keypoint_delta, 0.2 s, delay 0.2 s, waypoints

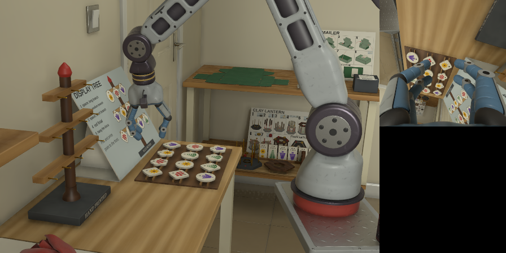R -100 437 1337, 9 98 19, -99 10 -4, 46, tips 19 -31 147, 18 31 147, -18 31 147, -18 -31 147. Base. Camera 614, 1 30 95, 100 -2 0

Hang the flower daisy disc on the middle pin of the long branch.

R500499499503500502494501501t500500500i500500500m500499500r500501500 B465384570
